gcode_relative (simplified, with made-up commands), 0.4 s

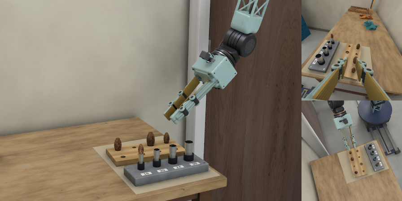R 673 -577 901, 76 3 -65, 4 -100 0, 31. Camera 1323 561 1311, -43 -86 -27, -90 44 1

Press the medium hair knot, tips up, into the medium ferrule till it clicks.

G91 G1 X-15.6 Y-12.1 Z-17.7 A0.1 B-0.1 C-1.0 S31.4
